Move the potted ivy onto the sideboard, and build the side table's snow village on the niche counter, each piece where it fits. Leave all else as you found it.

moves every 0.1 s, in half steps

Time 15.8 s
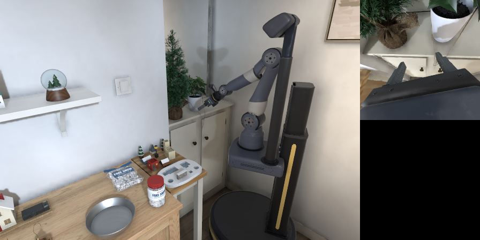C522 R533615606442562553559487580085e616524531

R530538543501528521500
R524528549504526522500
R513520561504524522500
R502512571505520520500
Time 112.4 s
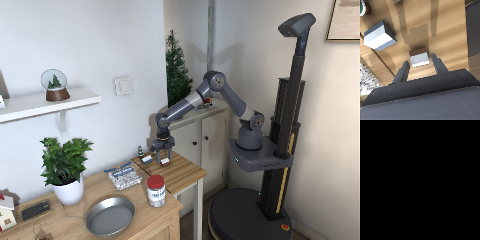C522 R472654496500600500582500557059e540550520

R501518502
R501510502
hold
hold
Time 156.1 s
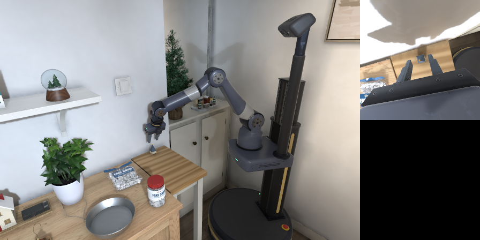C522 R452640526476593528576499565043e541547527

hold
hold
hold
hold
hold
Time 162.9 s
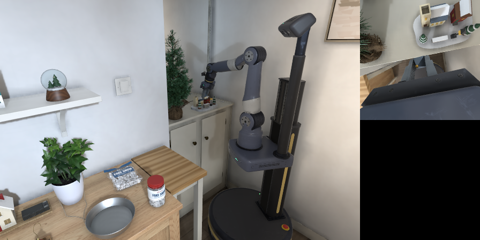C522 R539603630481594527570494571027e596523550

R456484598501506508500
R457488594501506508500
R460496590501506508500
R467504580501506508500
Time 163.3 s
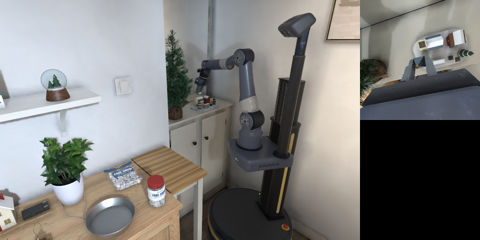C522 R530600651477593528574498567027e587527567

R474510560
R485514537501502504500
R493510515
hold
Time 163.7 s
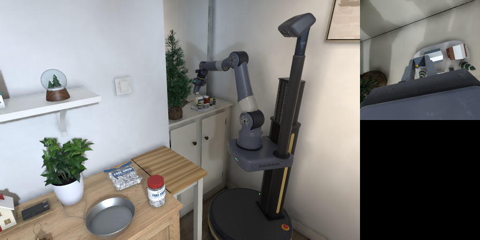C522 R526603663474592528576501565027e583530575

hold
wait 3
R501498497
R501500496
hold
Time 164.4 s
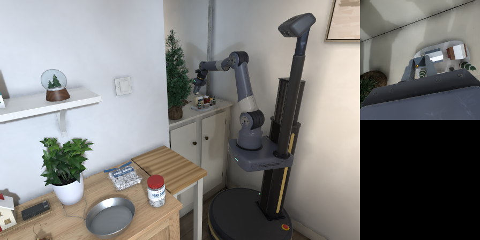C522 R526603663474592529576501565027e583530574

hold
hold
R499510498
R497520499498500501500
R497522499
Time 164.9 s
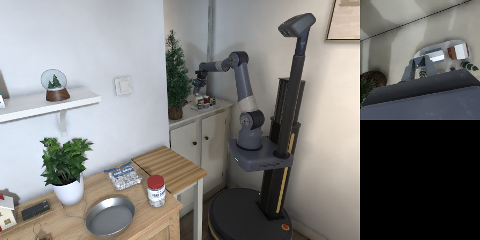C522 R525605662474592528576502565027e582530575

R500518500
R502516499
R502516499
hold
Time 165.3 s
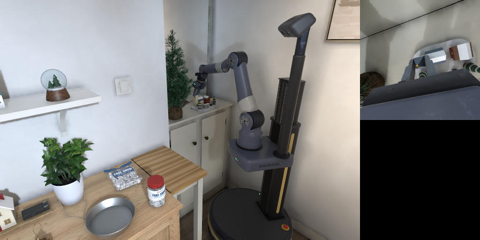C522 R525609663474592528576502565027e582531576

hold
hold
R499502498500502500510
hold
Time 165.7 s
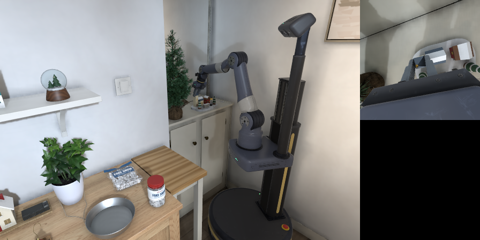C522 R525609663474592528576502565028e582531576

hold
hold
R500484500
R500460500
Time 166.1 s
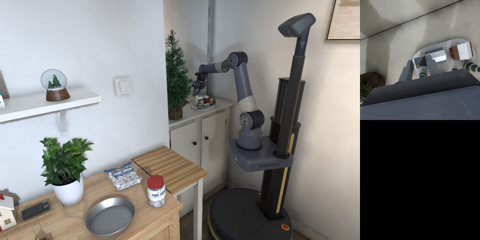C522 R525607663474592528576502565037e582531576

R501436497
R501422497
R509422488500498500540
R519432476500498500540
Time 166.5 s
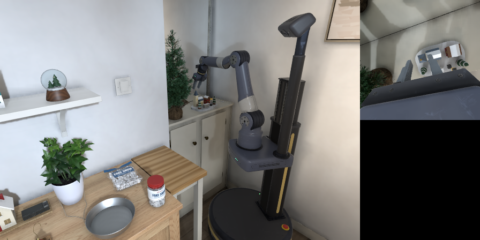C522 R526592661474592528576502565047e584529572

R535450456500500500540
R551464433500500500540
R558474424500500500540
R558480424499500498540
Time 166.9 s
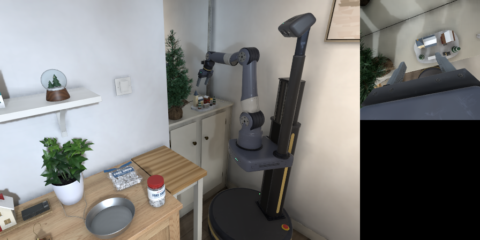C522 R535585649474592528576502565078e592524559

R548488437499500498532
R535492454
R520496474
R509498490
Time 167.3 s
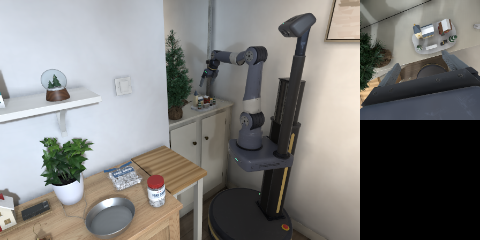C522 R544583639474592528576501565110e599523548

hold
hold
hold
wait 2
R498500501
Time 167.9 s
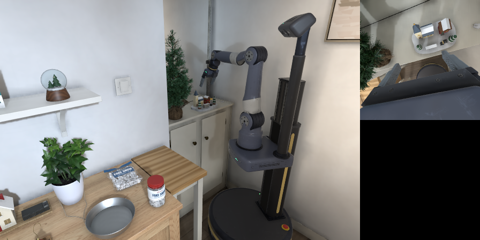C522 R544583639474593528576501565110e599523548

hold
hold
hold
hold
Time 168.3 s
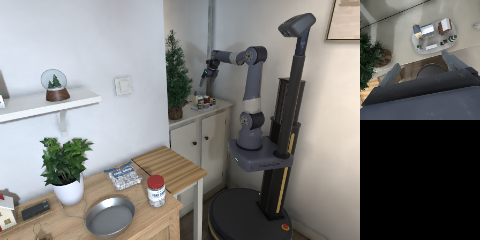C522 R543583639474593528576501565110e599523548

hold
hold
hold
hold
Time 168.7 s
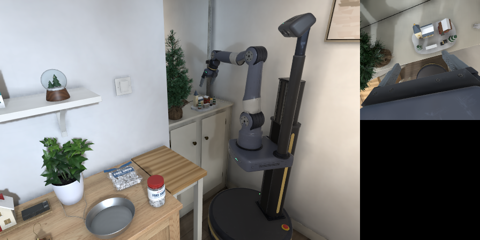C522 R543583639474593528576501565110e599523548

done
